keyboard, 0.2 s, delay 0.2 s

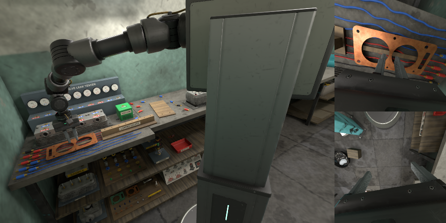R 639 238 837, 0 100 0, -64 0 77, 110. L -525 492 713, 0 100 0, -85 0 -52, 24. Base. Camera 1341, -3 45 89, 100 6 0

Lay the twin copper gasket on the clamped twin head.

L> a1 f8
